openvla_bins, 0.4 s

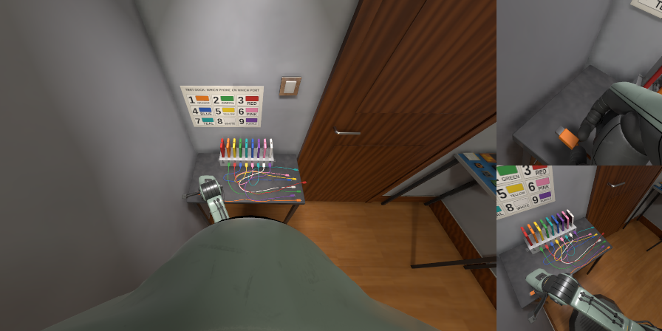R -237 148 877, -23 64 73, -16 -77 62, 1, tips 22 40 129, 24 69 130, 8 53 81, -13 50 72. Base. Camera 1644, 0 -58 -82

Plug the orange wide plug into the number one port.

147 97 115 128 154 164 1 128 130 127 128 126 127 128 129 124 128 129 126 128 128 128
